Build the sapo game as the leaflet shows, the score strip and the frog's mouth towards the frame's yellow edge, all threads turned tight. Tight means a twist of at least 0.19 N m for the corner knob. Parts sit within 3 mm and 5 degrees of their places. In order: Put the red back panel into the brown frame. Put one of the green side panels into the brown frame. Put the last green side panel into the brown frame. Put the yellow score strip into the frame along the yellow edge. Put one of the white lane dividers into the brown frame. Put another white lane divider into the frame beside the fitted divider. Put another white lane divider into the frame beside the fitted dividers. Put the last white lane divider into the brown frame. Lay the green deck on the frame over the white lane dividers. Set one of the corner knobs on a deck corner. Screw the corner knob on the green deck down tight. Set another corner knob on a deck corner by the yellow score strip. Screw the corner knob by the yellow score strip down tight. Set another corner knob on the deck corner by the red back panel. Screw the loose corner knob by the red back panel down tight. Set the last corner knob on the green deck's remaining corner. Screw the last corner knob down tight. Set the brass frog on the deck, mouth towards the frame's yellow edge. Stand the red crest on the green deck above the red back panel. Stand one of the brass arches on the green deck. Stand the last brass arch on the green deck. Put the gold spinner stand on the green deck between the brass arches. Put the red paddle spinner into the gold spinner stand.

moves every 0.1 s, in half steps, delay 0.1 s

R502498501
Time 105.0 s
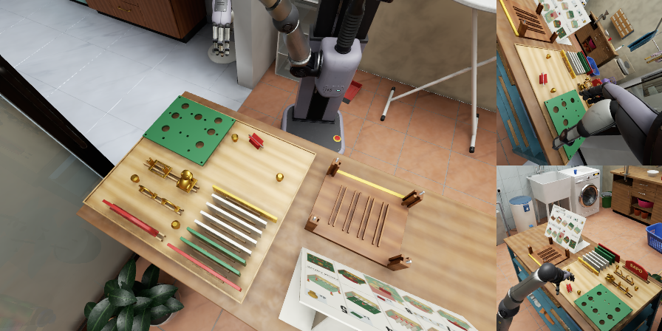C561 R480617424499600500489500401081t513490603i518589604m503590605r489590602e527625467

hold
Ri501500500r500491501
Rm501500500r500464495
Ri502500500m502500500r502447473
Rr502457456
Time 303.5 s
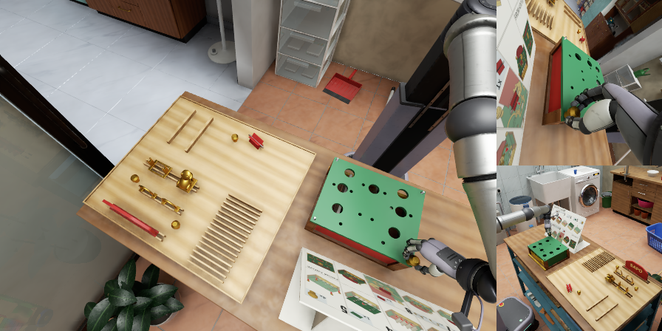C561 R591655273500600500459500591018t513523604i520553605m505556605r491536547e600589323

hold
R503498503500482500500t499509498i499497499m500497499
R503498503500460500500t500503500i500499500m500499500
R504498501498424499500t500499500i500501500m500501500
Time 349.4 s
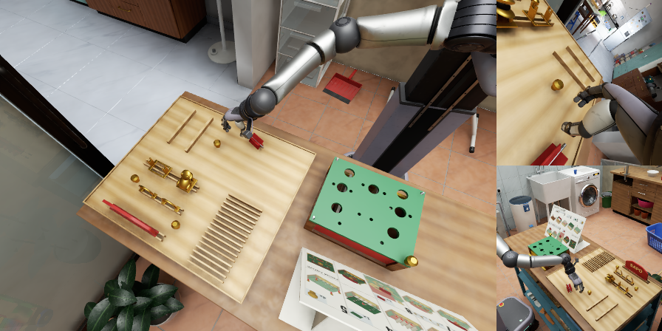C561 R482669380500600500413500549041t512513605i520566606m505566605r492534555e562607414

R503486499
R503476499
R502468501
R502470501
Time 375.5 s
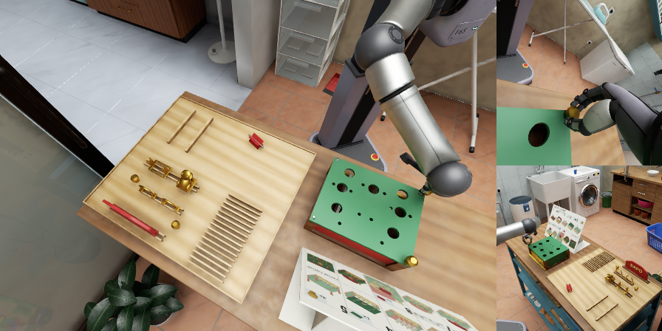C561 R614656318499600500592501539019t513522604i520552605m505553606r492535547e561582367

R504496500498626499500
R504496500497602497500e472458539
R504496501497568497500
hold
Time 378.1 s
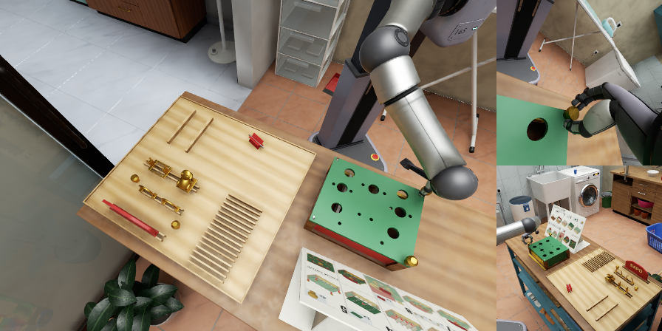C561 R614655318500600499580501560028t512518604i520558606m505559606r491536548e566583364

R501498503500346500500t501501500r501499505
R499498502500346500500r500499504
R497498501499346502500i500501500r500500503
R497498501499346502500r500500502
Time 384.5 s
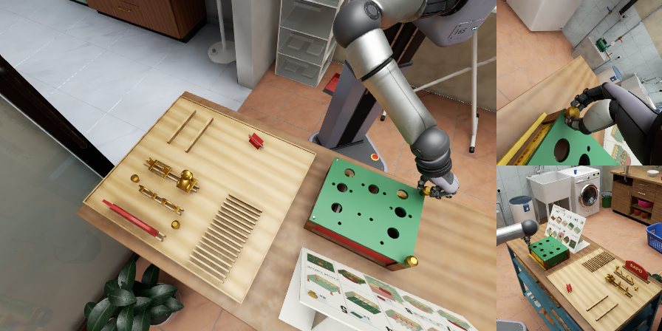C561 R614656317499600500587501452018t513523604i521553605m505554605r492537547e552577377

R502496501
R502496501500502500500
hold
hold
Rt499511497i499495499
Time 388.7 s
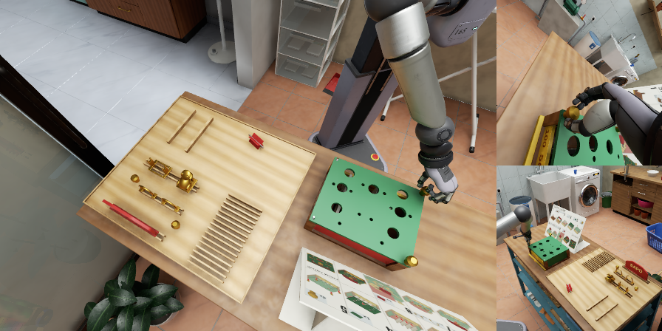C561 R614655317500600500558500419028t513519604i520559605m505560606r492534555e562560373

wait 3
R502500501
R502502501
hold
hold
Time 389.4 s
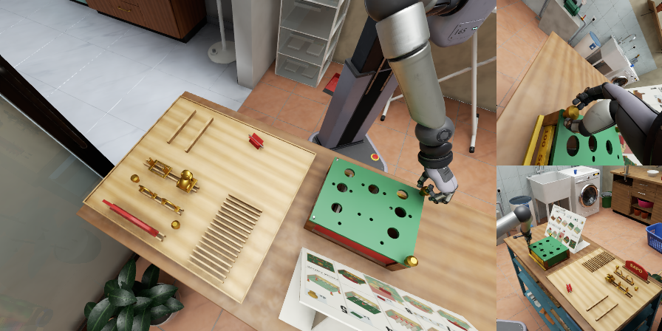C561 R614656317500600500559500419028t513519604i520559605m505560606r492534555e562560373

hold
R501498503500504500500t500503500i500496500m500495499
R501498503500508500500t500504500
R501498503500516500500i500496500m500495500
R502498501500524500500t500499500i500496500m500496500
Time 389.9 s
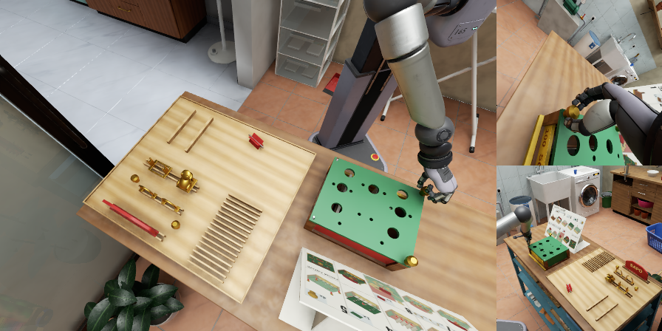C561 R614656317500600500557500418023t513521604i520556605m505556605r492534555e561561373

R502500501500544500500t500498500i500495500m500496500
R499500502500568500500t500501500i500499500m501500500
R499498502500598500500t501506499i500499499m500499499
R497498503499622502500t501510498i499497498m500496498r500500498
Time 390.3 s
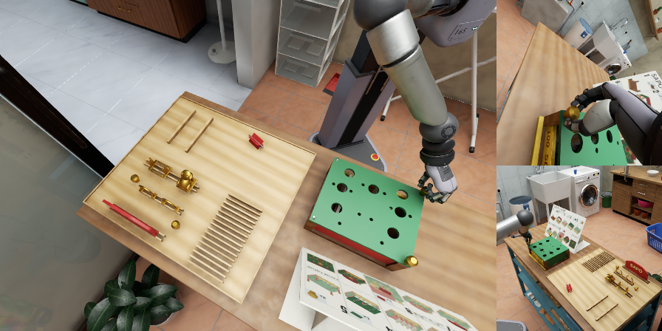C561 R614656317500600500540500408022t512520604i520554606m505554605r492534555e558566374

R497496501499636502500t501512497i499494498m500494497e559512443
R499496502499644502500m500495498r500500497
R499496502497646501500t501510498
R499496504497646501500r500500498
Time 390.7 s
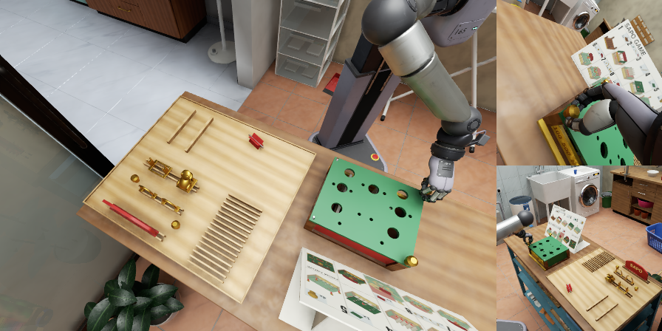C561 R614656317500600501474501404019t512522604i520554605m505553604r492534553e564569367

R500498504499646504500r500500498
R500498504501648503500t502512497m500497499r500500498
R502498505501648503500e575532461
R502498505501648503500i499496499r500500498
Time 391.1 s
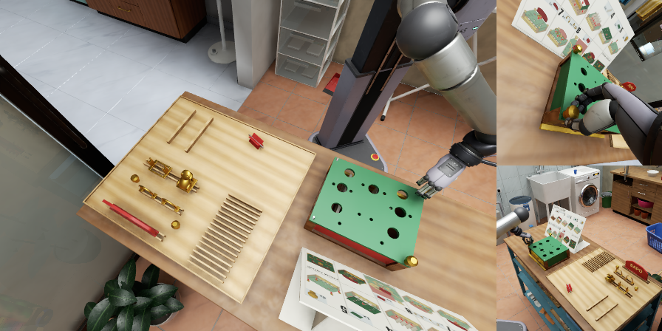C561 R614656317501600500413501450019t512521604i520553605m505552604r492534551e579570358

R502498505501648503500
R502498505501648503500
R503498503500648500500r500501498
R503496503500648500500
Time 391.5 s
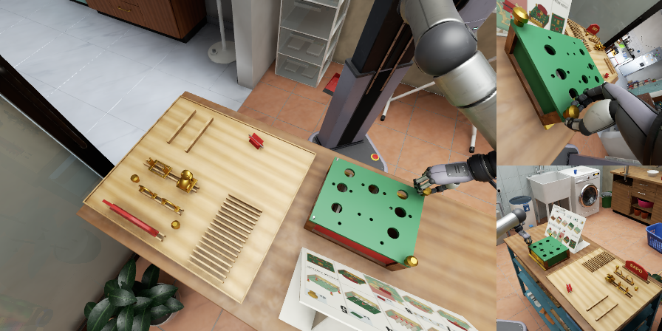C561 R614656318500600500404500527019t512521604i520553605m505552604r492534549e588576354

R503496503500646500500
R504496501502646501500
R504496501502646501500
R502496501500648500500
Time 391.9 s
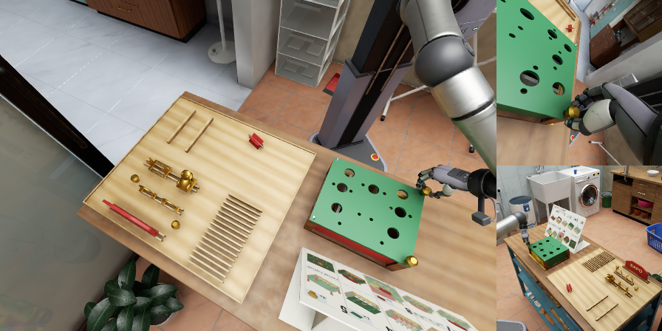C561 R614656318500600500443500582019t512522604i520553605m505552605r492535547e590582353

R502496501500648500500
R502496501500648500500
R500496500500650500500
R500496500500650500500
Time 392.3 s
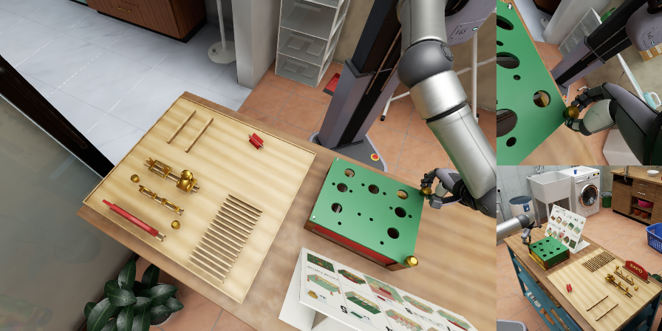C561 R615656318500600500526501596019t512522604i520553605m505552604r492535547e582584355

R500496500501650498500
R500496500501650498500
R500496500501650498500
R500496500498646499500e407490584
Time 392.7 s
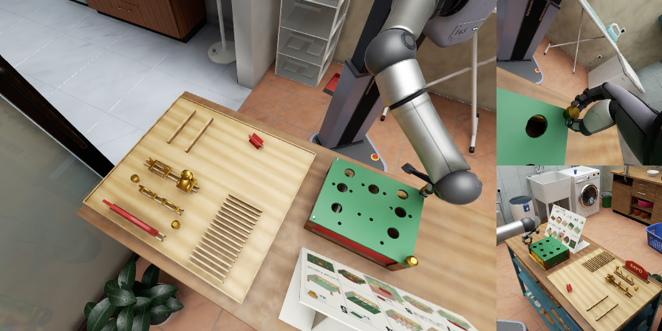C561 R615656317499600500587501549019t511522604i520553605m505552604r492535547e566582363

R499496502498638499500t505512497r500501499
R501496503497626497500
R501496503497606497500e473462537
R503496503498570495500
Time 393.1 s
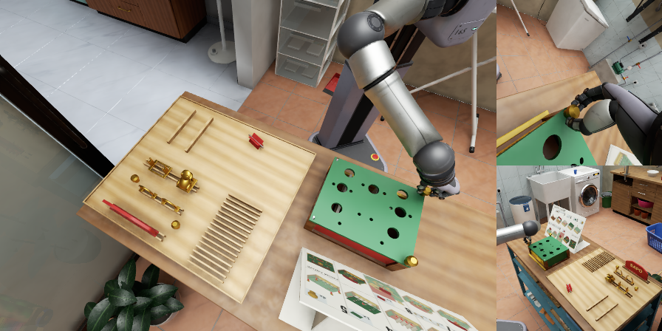C561 R614656317497600501597503476019t511523604i520555605m505553605r492536547e554580374

hold
Rt504510497i499493498
hold
hold
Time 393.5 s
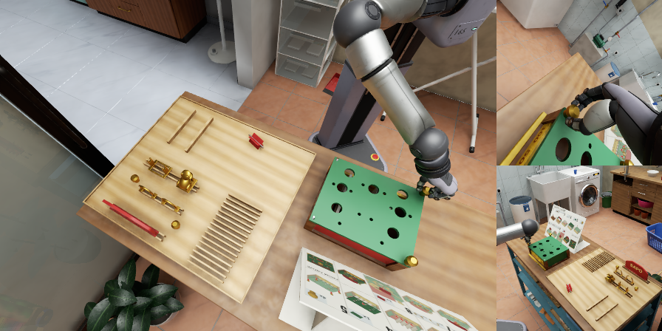C561 R614656317500600501586501449019t512523604i520555605m505553605r492536546e552576377

hold
R505496504498482499500t503507499i499496499m500498500
R505496504498462499500t500501500i500499500m500499500
R503496503497428501500t500499500i500501500m500501500
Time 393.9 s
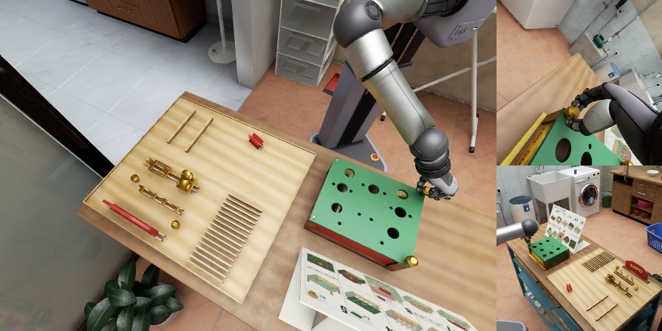C561 R614656317500600501587500451020t512522604i520554605m505553605r492536546e552576377

R503496503498398499500t500498500i500503500m500503500
R503496503498372499500t500497500i500504500m500503500
R505496504500358496500t500498500
R506496502500350496500t500499500
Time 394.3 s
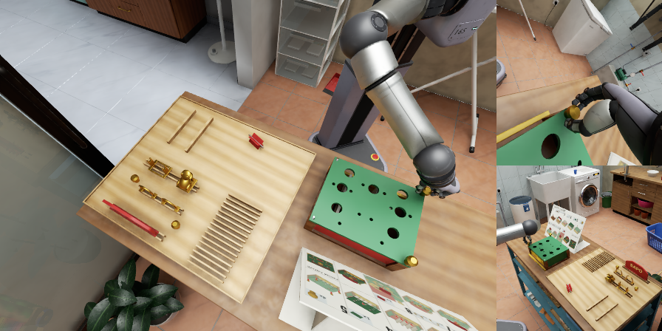C561 R614656317498600500600502502026t511519604i520558605m505557605r492536546e556580372

R505498504500348496500i500501500m500501500
R505498504501348496500t501500500m500502500r500499504
R502498505501348498500m500502500r500499505
R500496504500348500500m500502500r500500505
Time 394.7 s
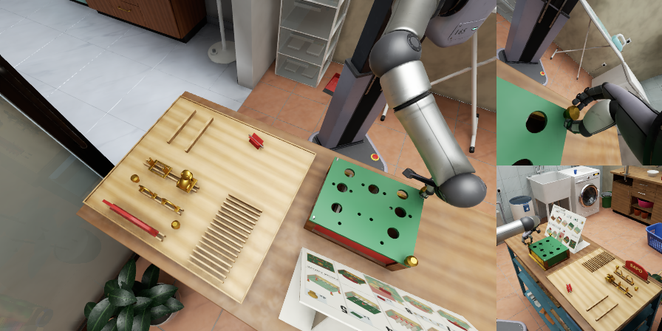C561 R615656317500600499568500574027t512519604i520559605m505558605r492535548e570583361

R499496504500346500500r500499505
R497498503499346502500
R497498501499346502500
R497498501499348502500
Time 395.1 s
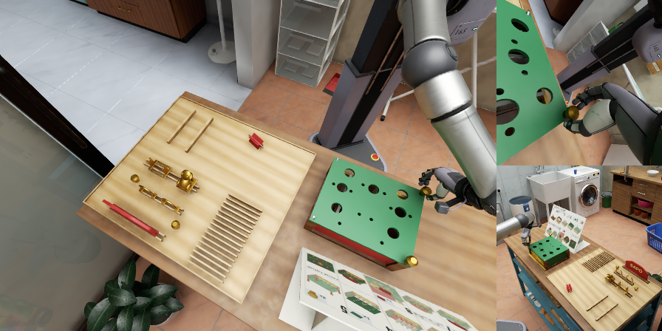C561 R615656318501600500493500600028t512519604i520559605m505560605r492534554e585584354

R496496500499348502500
R497496501499348502500r500500501
R498496499499346502500
R500498500499346502500
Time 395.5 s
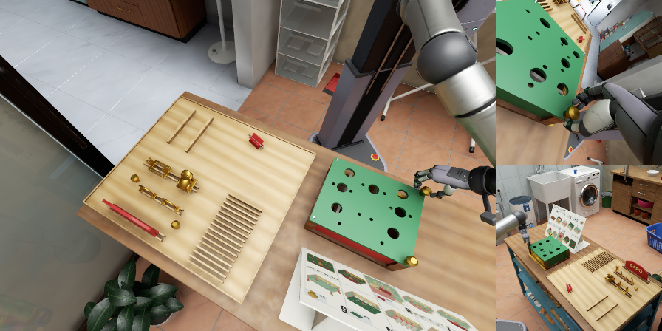C561 R614656318501600500422501563028t512519604i520559605m505560605r492534555e590579353

R500498500500348500500
R502498501500348500500
R501498503500348500500
R503498503500348500500
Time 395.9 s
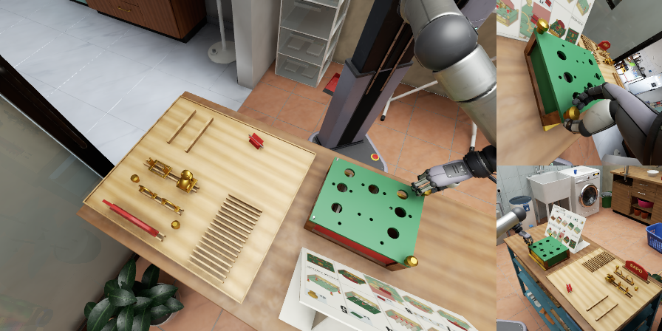C561 R614656317500600500401500486029t512518604i520559605m505560605r492534555e586572355

R503498503498348499500t500501500e411478547
R506496502498348499500
R506496502498348499500
R506496502500348500500
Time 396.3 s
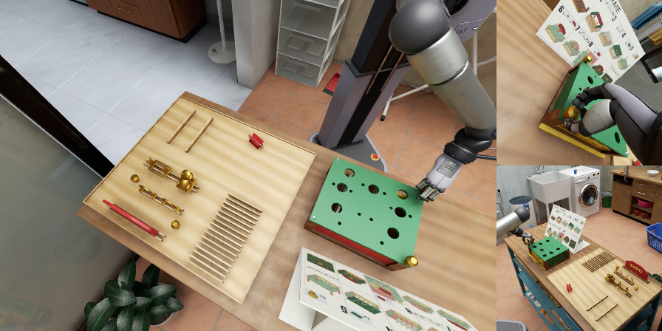C561 R614656317500600501443500418029t513518604i520559605m505560605r492534555e574568361

R505498504500348500500e406504575
R505498504500350500500
R505500504499352497500i500501500
R503496499497384497500
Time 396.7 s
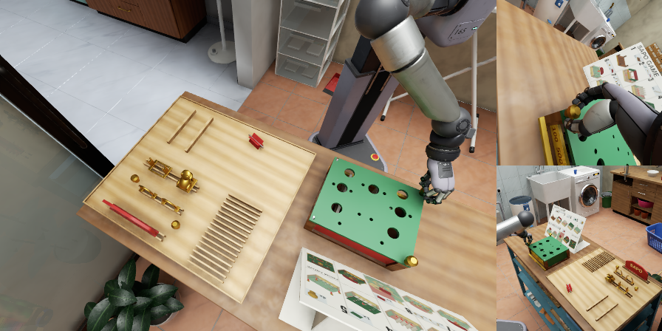C561 R614656318499600502521502402028t513519604i520559605m505560605r492534555e560567372

R501494496495428496500
hold
hold
hold
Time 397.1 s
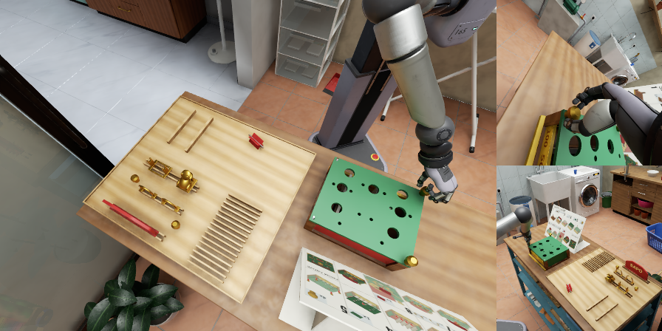C561 R615656317500600500558500419029t513519604i520560605m505560605r492534555e561561373

hold
R502498501500504500500t500501500i500498500m500498500
R502498501500508500500t500505500i500495500m500495500
R502498501500516500500m500495500
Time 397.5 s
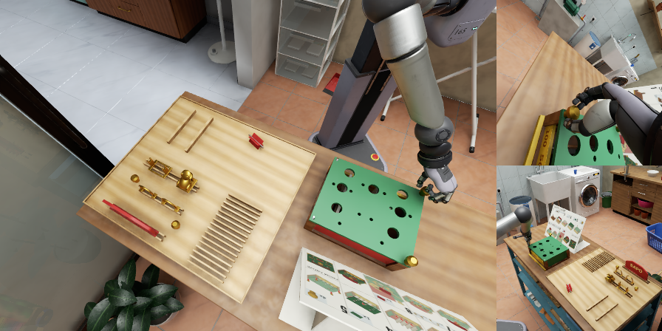C561 R614656317500600500558500418027t513519604i520559605m505559605r492534555e561561373

R502498501500524500500t500504500i500495500m500495500
R502500501502546501500t500499500i500495500m500495500
R502500501502568501500i500497500m500500499
R500500500499598502500t501506499m500498499
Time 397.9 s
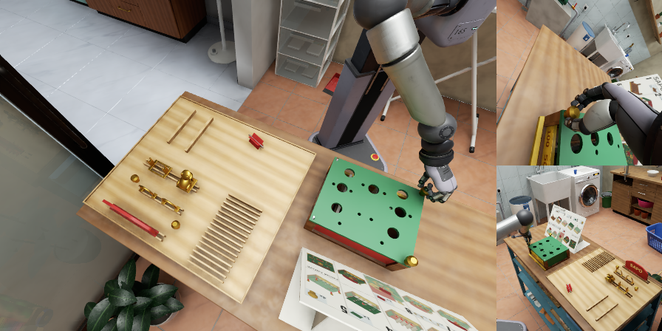C561 R615656317500600501544500410021t512521605i520554606m505555606r492534555e558564374

R497498501499622502500t501510498i499497499m500496498r500500498
R497498501497636501500t501513497i499495498m500493498
R498498499497644501500t501511497r500500498e579504434
R498498499497646501500r500500498
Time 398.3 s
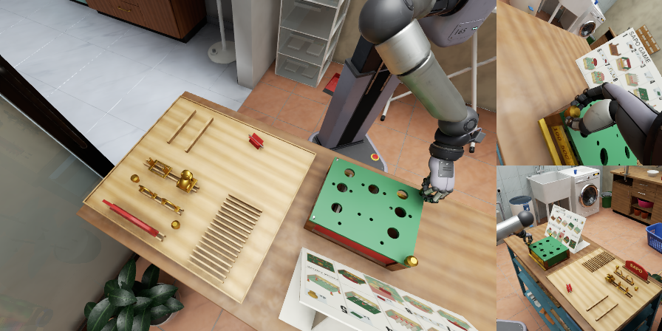C561 R614656317500600501483501401019t513523604i520553605m506555605r492534554e561568370

R497498501499648502500r500500498
R499498502499646504500t500512497m499495498r500500498
R499496504501646503500
R500496504501646503500i499497499m499496498r500500498
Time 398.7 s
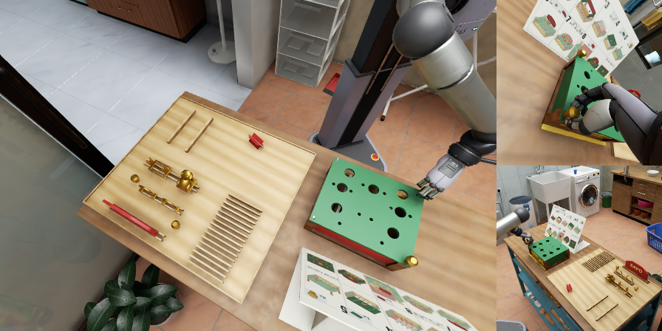C561 R614656317501600500418501442019t512521605i520552605m505553605r492534551e575569360

R500496504501648503500e561538470
R500498504501648503500
R500498504501648503500t502513497r500500498
R500496504500646500500
